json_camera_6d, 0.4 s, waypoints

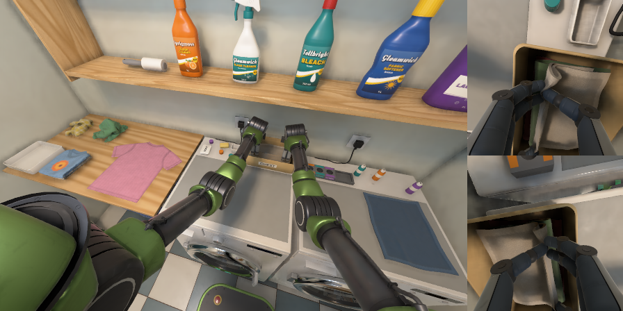R 281 9 924, 0 68 73, -34 69 -64, 0, tips 0 -5 141, 12 7 144, -12 8 144. L 121 -23 954, 0 69 73, 20 -71 67, 0, tips 0 5 140, 12 -8 145, -12 -7 144. Base. Camera 756, 0 -69 -73
{"right": {"position": [0.281, 0.009, 0.924], "rotation": [0.941, 0.246, -0.231, -0.338, 0.687, -0.643], "gripper": 0.000, "thumb": [0.000, -0.005, 0.141], "index": [0.012, 0.007, 0.144], "middle": [-0.012, 0.008, 0.144]}, "left": {"position": [0.121, -0.023, 0.954], "rotation": [-0.979, -0.146, 0.144, 0.205, -0.713, 0.671], "gripper": 0.000, "thumb": [0.000, 0.005, 0.140], "index": [0.012, -0.008, 0.145], "middle": [-0.012, -0.007, 0.144]}, "base": [0.000, 0.000, 0.000]}

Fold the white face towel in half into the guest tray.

{"right": {"position": [0.280, 0.010, 0.914], "rotation": [0.941, 0.246, -0.231, -0.338, 0.688, -0.643], "gripper": 0.000, "thumb": [0.000, 0.016, 0.127], "index": [0.012, -0.011, 0.134], "middle": [-0.012, -0.011, 0.134]}, "left": {"position": [0.120, -0.022, 0.945], "rotation": [-0.979, -0.146, 0.143, 0.205, -0.712, 0.671], "gripper": 0.000, "thumb": [0.000, -0.015, 0.127], "index": [0.012, 0.012, 0.133], "middle": [-0.012, 0.012, 0.134]}, "base": [0.000, 0.000, 0.000]}
